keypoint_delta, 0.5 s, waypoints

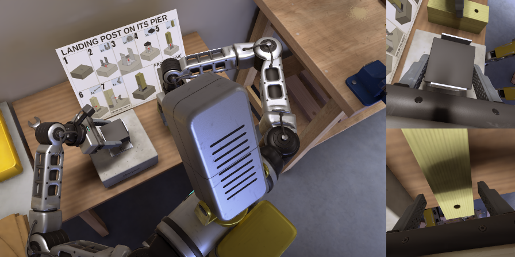R 26 1062 555, 13 97 -23, 87 0 49, 87. L -180 989 448, 62 70 35, 49 0 -87, 69. Base. Camera 1914, 7 90 43, 100 -7 0

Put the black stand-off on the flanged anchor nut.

R500500500500500500500500500 L500558500494500509504499492 B500500500
